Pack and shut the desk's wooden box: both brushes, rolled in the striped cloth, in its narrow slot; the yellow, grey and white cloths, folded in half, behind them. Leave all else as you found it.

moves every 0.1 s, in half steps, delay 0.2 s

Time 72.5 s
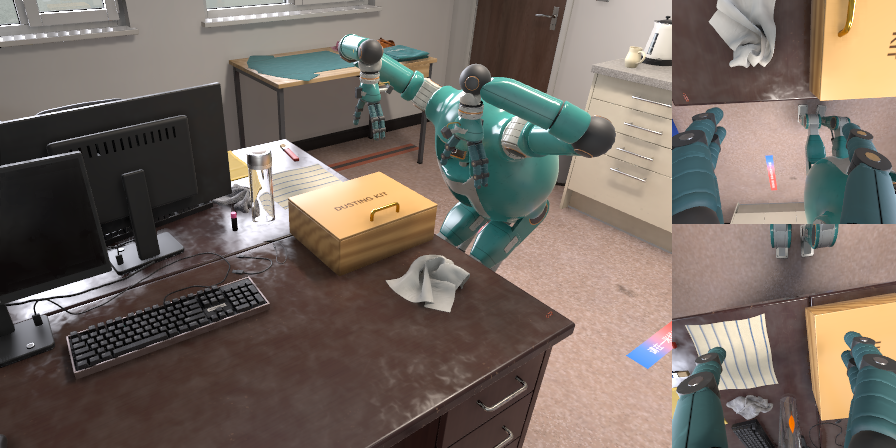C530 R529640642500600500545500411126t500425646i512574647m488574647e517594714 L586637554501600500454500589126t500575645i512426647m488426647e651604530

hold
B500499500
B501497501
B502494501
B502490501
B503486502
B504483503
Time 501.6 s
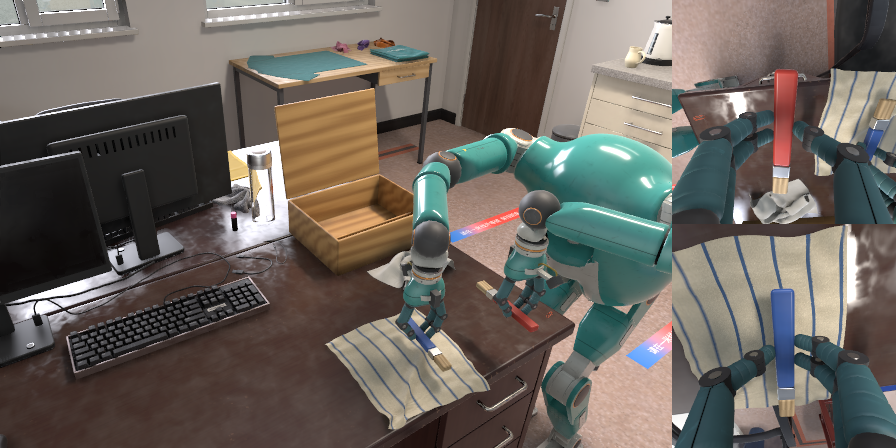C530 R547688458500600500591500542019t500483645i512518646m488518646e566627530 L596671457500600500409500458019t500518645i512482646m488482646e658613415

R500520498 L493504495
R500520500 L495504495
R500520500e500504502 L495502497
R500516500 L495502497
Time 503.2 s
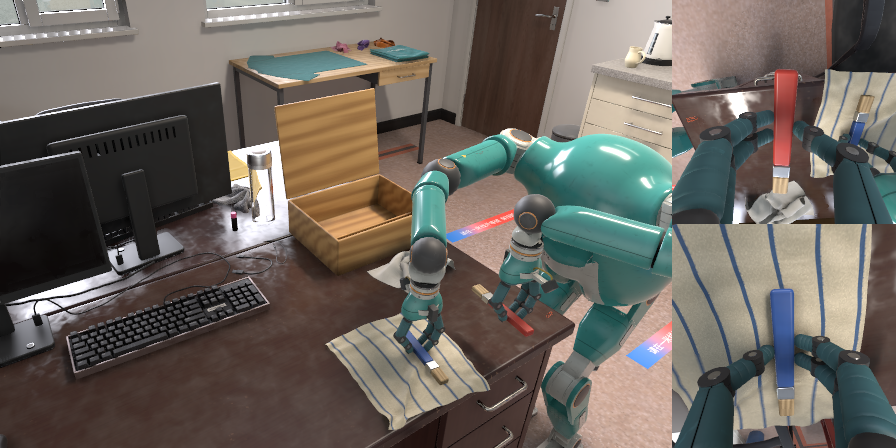C530 R547696458500600500591500542022t500481645i512519646m488519646e566631529 L594672455500600500409500458019t500518645i512482646m488482646e657614415

Rt500498500
Rt500498500
Rt500498500m500501500
hold
Rt500499500
hold
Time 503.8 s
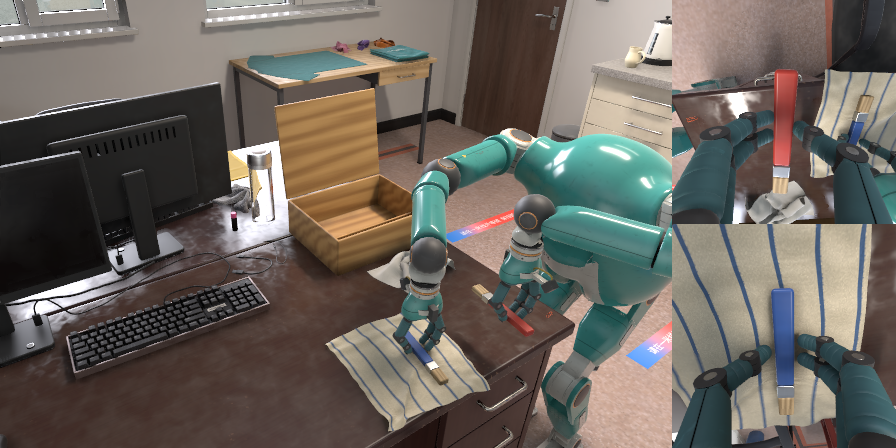C530 R547696458500600500591500542029t500477645i512523646m488523646e566631529 L594672455500600500409500458019t500518645i512482646m488482646e657614415

hold
R500492500t500499500i500501500 L498500498
R500482500t500498500m500501500 L493502497
R500472500i500501500 L491502496
R500468502t500499500 L487504495
R498466509500498500500 L480506492
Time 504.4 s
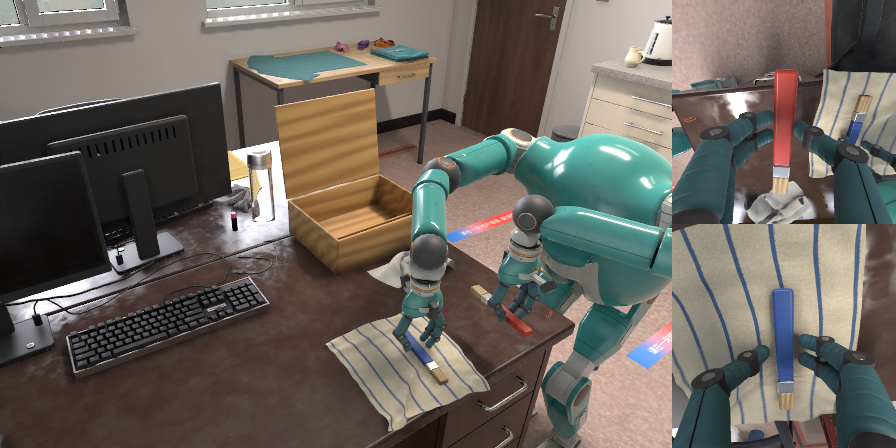C530 R547694458500600500591500542031t500475645i512524646m488523647e566630530 L593672455500600500409500458019t500518645i512482646m488482646e656614415

R496464517500494498500 L472508492
R493464532500492498500t500504499i500497499m500497499 L465512491
R490468545500492500500t500502500i500498500m500498500e468468550 L461514490
R488472554500494500500t500503500i500498500m500497500 L457514489
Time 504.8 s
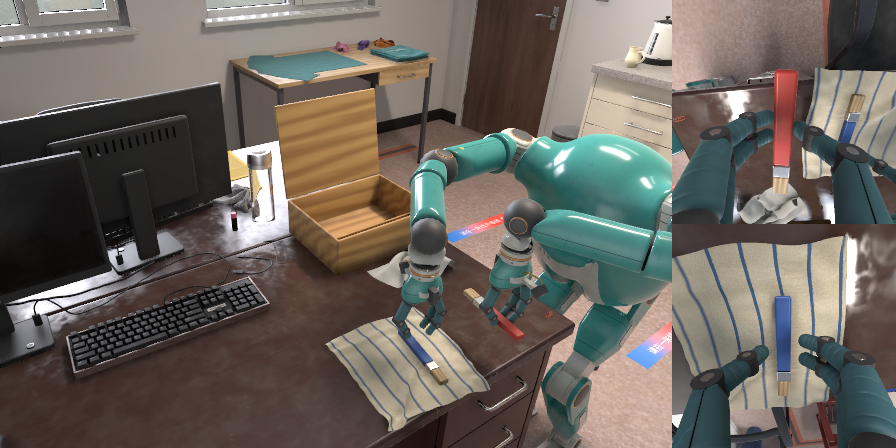C530 R546686461500600500589500545032t500475645i512524646m488524647e564626532 L588674453500600500409500458019t500518645i512482646m488482646e653615416

R490476556500494500500m500499501 L457516489
R493480551502494500500t500503500i500498500m500498500 L455516490
R498486544502494500500t500499500i500501500m500499500 L455516490
R502488536500494498500t500499501i500500501m500500499 L455516492e470508521
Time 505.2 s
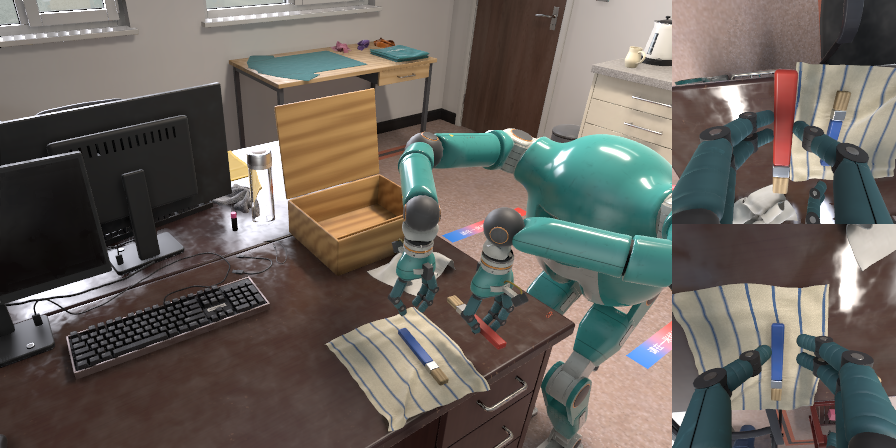C530 R544680473500600500587501549027t500478645i512522646m488521647e557620544 L578677451500600500409501458019t500518645i512482646m488482646e647618419

R505492532m500501500 L455514494e468506524
R507494529500498500500m500501500 L454514496e467510526
R509494529502496500500i500499500 L452516497e463512529
R510494526 L450518497
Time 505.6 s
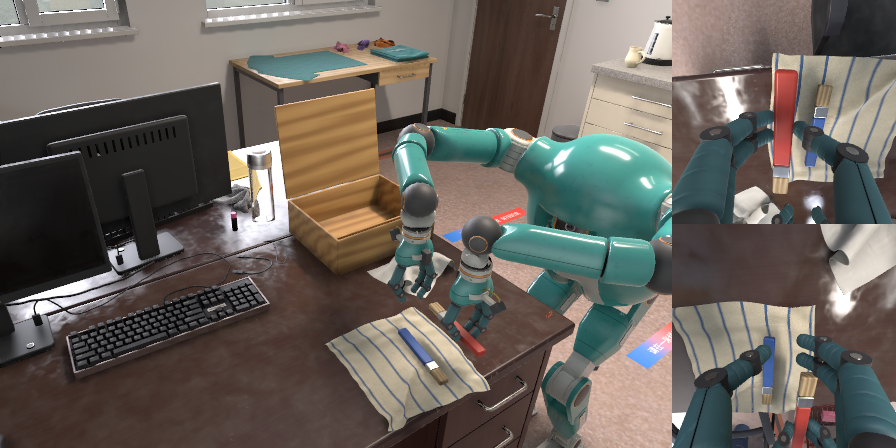C530 R545677480500600499585500552027t500477646i512522647m488521646e553618553 L568680449500600500409500458019t500518645i512482646m488482646e640620424

R512494524500498500500 L450514497
R513498522500498500500 L456514498
R512498518500498500500 L463512498
R511500512 L471510500
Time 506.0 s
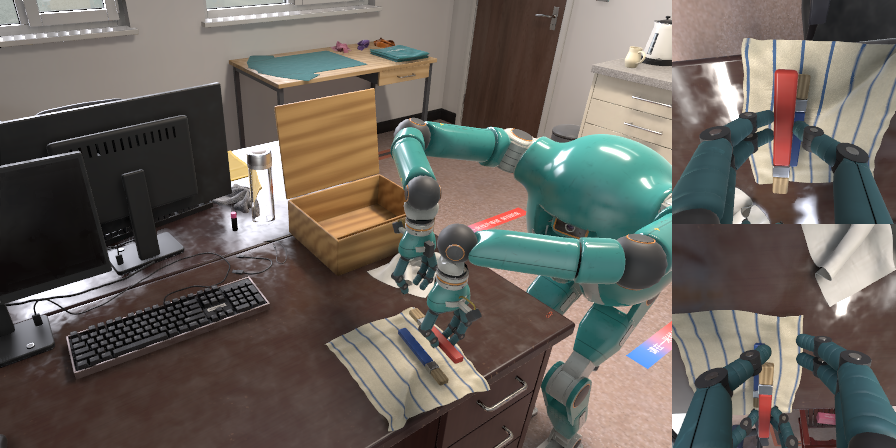C530 R547676486500600500584500554027t500477646i512521647m488521646e551616559 L557684448500600500409501458019t500518645i512482646m488482646e631624432

R506500507500498500500 L480506501
R503500503
L498500498
L500500498
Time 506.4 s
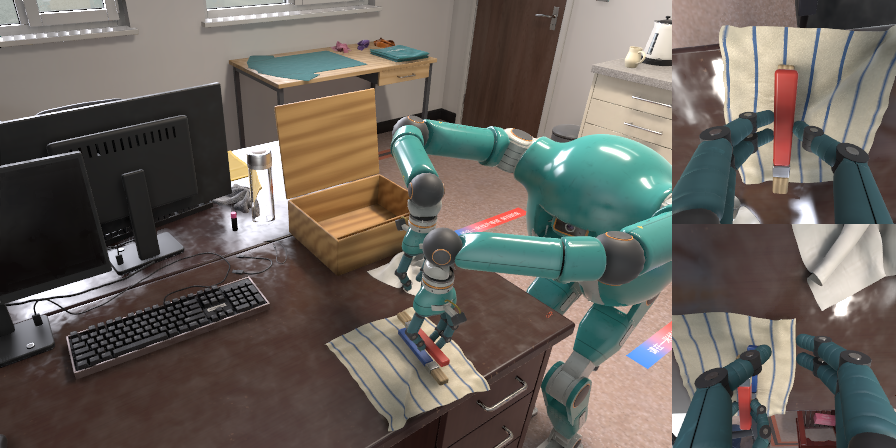C530 R549676489500600500583501555027t500477646i512521647m488521646e551616563 L552686448500600500409500458019t500518645i512482646m488482646e626626438

hold
hold
L500502500
L502504498
L502508498
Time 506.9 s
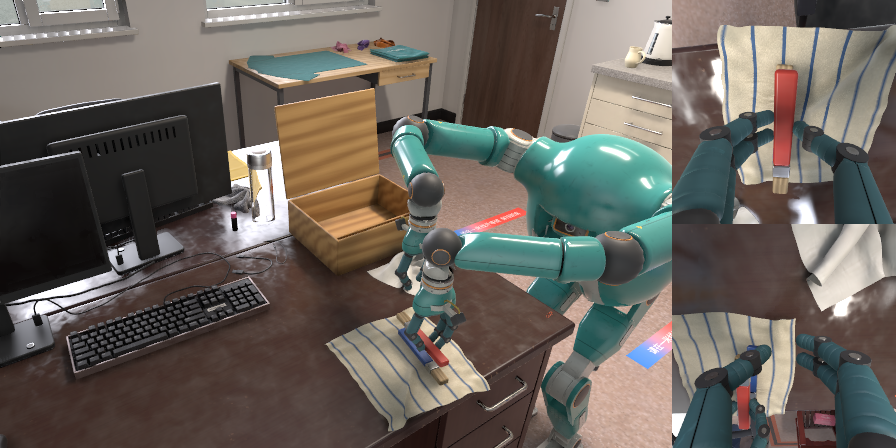C530 R549676489500600500583500555027t500477646i512521647m488521646e551616563 L552686448500600500409500458019t500518645i512482646m488482646e626626438

L502512498
L502516498
L502516498
L502516498
